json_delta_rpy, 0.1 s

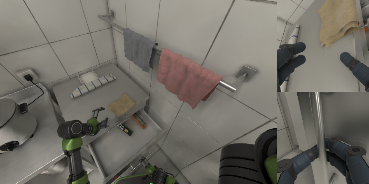R 283 -61 26, 75 43 -50, 44 25 86, 0, tips 0 -5 143, 12 -1 144, -12 -1 144. L 504 153 349, 83 -34 -43, -53 -30 -79, 54, tips 0 36 145, 12 -35 147, -12 -35 147. Base. Head -8 48. Camera 110 -12 973, 66 -9 -74, -14 -99 0

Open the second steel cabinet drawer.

{"right": {"position": {"x": -3.2, "y": -1.5, "z": 0.0}}}
